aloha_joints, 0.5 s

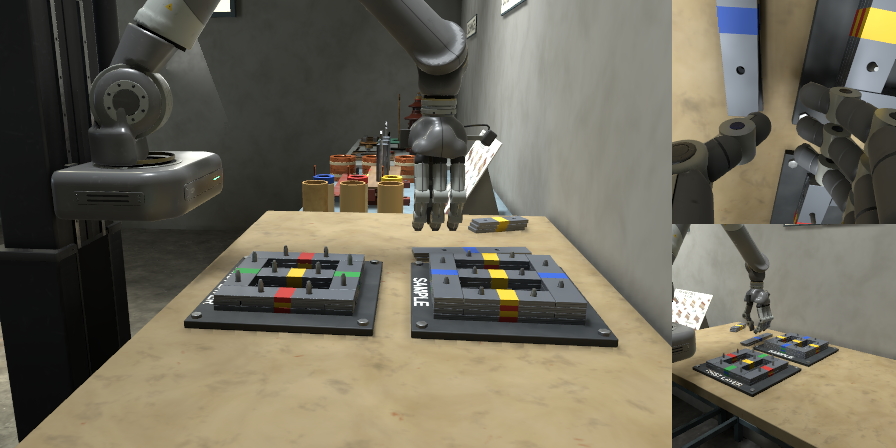R joints -16 28 -10 108 -8 53 72, 571 72 95, -1 0 -100, 12 -99 0, 21, tips 0 -23 176, 30 21 178, 0 21 178, -30 21 178. Torso joints 772. Base. Camera 531 -979 334, -12 96 -24, 99 13 -1
[-0.279, 0.483, -0.171, 1.881, -0.133, 0.927, 1.255, 0.14, 0.000, -0.023, 0.176, 0.030, 0.021, 0.178, 0.000, 0.021, 0.178, -0.030, 0.021, 0.178, 0.772, 0.000, 0.000, 0.000]

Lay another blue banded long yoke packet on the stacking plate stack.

[-0.302, 0.661, -0.120, 1.612, -0.174, 1.022, 1.286, 0.14, 0.000, -0.023, 0.176, 0.030, 0.021, 0.178, 0.000, 0.021, 0.178, -0.030, 0.021, 0.178, 0.771, 0.000, 0.000, 0.000]
